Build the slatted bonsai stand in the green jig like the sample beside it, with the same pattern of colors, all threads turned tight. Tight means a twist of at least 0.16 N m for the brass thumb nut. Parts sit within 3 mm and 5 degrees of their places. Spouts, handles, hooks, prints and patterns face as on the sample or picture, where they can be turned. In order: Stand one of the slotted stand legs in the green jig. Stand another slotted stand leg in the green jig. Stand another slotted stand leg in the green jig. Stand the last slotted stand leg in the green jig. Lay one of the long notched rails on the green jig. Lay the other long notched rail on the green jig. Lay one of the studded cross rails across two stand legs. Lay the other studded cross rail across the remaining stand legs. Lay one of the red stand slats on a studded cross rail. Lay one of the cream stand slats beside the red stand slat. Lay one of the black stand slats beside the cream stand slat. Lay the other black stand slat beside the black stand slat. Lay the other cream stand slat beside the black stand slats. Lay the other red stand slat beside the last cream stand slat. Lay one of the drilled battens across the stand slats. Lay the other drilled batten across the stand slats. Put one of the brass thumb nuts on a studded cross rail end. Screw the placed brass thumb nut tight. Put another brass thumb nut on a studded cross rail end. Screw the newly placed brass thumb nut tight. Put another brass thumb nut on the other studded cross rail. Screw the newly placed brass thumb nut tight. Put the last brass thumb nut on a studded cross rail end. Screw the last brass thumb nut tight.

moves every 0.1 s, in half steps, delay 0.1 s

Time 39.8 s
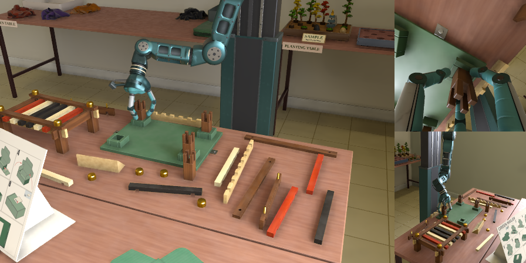C528 R440661603502600499539500592046t500469652i527516653m473516653e511604618

R500470500t500498500i502501500m498501500
R501438497
R509414482500496500500
R523406461500492500500
R539426428500486500500
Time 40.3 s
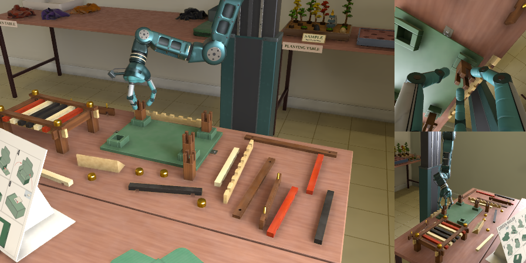C528 R441647600501600499537501593050t500467652i529517653m471517653e511604617

R555458399500480500500
R563482386500476500500
R563494384500476500500
R563500384499476498500
R563500384499476498500
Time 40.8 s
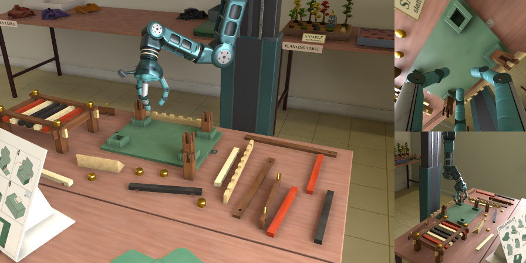C528 R456638573501600500519500598050t500467652i529517653m471517653e516605612

R563500384498476501500
R563502384498476501500
R563502384498476501500
R563500384498476501500
R563502384498476501500
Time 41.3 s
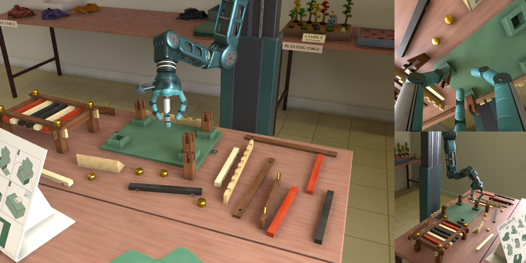C528 R474638541500600501496499600050t500467652i529517653m471517653e518604603

R560508389498478501500
R552514403498480501500
R543520420497484499500
R526530451499490498500
R510534480
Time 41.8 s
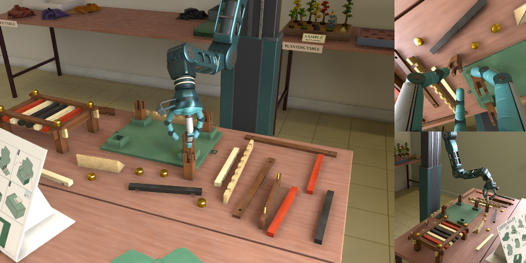C528 R488642516500600501478499598050t500467653i529517653m471517653e517600589

R500522494498498501500
hold
hold
hold
R500526500
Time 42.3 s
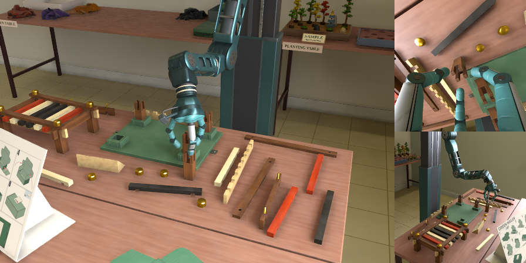C528 R489646514500600500476500597050t500467652i529517653m471517653e517600588

R500550500
R501564502500498500500
R500566500
R498556501
R500536500
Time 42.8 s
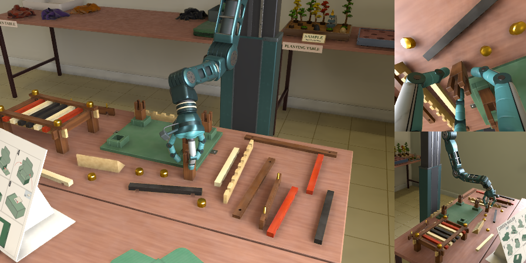C528 R489662514500600501476499597050t500467652i529517653m471517653e517600588

R500516500
hold
R500500500
hold
Rt500503500i497498500m503498500
Rt500508500i492496500m508495500
Rt500512500i489494500m511494500
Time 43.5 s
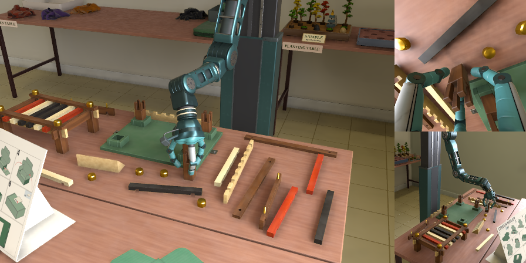C528 R489664514500600500476500597047t500469652i527516653m473516653e517600588

Rt500503499i495497498m505497498
Rt500506497i492495496m509495496
Rt500510495i490494494m513492493
Rt500511496
hold
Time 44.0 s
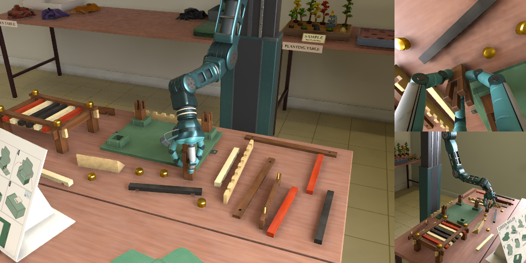C528 R489664514500600500476500597031t500474652i517510650m478512652e517600588

Rt500507498i497498499m508495497
hold
Rm508495497
R500496500m508495497
R498474501
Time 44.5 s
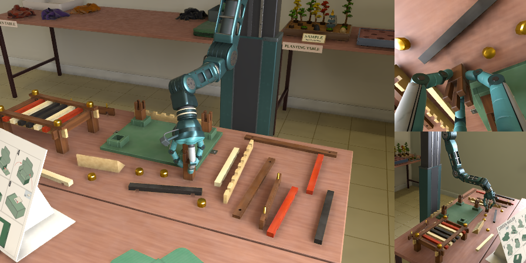C528 R489664514500600500476500597031t500474652i518510650m478512652e517600588

R493450504
R475430521500502500500
R452424539
R428440556499504498500t500508497i496497498m509494496
R413464567t500509496i494496497m510493495
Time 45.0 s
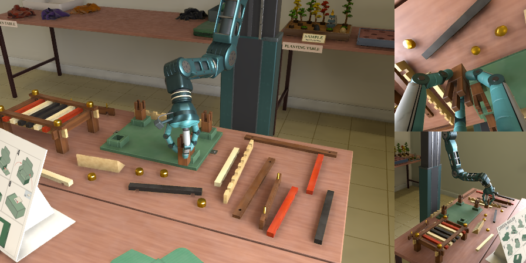C528 R481648520499600499477500597031t500474652i518510650m478513652e514601591

R406484573502504499500t500510496i493495497m512492495
R406492573502504499500i493495497m511492495
R406498572500504500500t500508497i496496498m509493496
R404500572500504500500t500507498i498498499m507494497
R405500574502504499500i498498499m507494497
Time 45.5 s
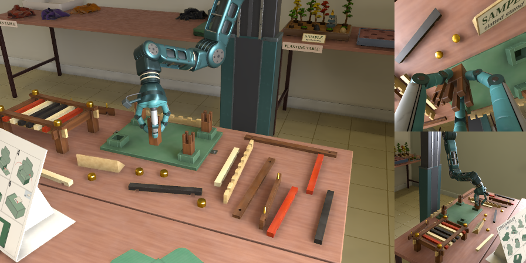C528 R456645540501600499480501598030t500475652i517510650m478512652e503599596

R405500574502504499500i498497499m507494497
R408504571500504500500t500507497i497497499m507494497
R412510570500504500500i497497499m507494497
R425518559500504500500t500508497i496496498m508493496
R441526545i495496497m509492495
